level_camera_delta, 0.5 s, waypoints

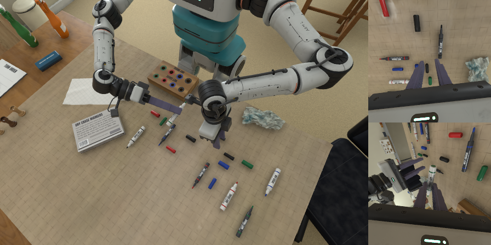R -65 599 336, 86 47 -17, -33 79 52, 16. L 82 661 240, 16 98 -11, 48 2 88, 32. Camera 1598, -6 90 43, 100 7 0

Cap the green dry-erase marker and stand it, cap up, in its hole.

R500500500500500500484 L596514431499513493500
